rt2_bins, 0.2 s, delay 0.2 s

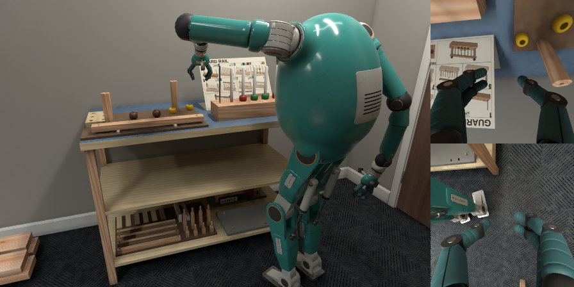R -98 -324 413, 30 13 -94, -24 -95 -21, 39, tips 0 -29 145, 12 28 147, -12 28 147. L 602 164 993, 46 -25 -85, 48 88 0, 52, tips 0 35 146, 12 -34 147, -12 -34 147. Base. Camera -697 1055 1237, 74 -56 -37, -61 -79 -1

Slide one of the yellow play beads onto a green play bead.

0 128 128 128 128 128 128 175 128 128 128 128 128 128 128 128 128 140 140 97 128 127 126 148 128 128 128 128 128 128 128 128 128 128 128 128
